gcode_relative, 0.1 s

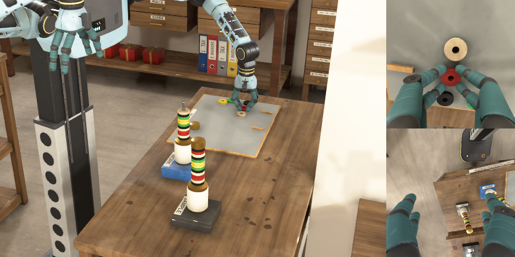R 343 -378 452, 0 0 -100, 0 100 0, 112, tips 19 -66 131, 19 66 131, -19 66 131, -19 -66 131. L 441 408 25, 0 0 -100, -93 -38 0, 14, tips 19 15 132, 19 -15 132, -19 -16 132, -19 18 132. Base. Camera 1265 -1345 953, -45 76 -47, 85 52 1

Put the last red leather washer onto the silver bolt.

T2 G91 G1 X0.0 Y0.0 Z0.0 A0.0 B0.0 C0.0 S8.6
T2 M100 (thumb) 0.0 -0.6 -1.2
T2 M100 (index) 0.0 1.7 -1.7
T2 M100 (middle) 0.0 2.4 -1.8
T2 M100 (ring) 0.0 -2.6 -1.8
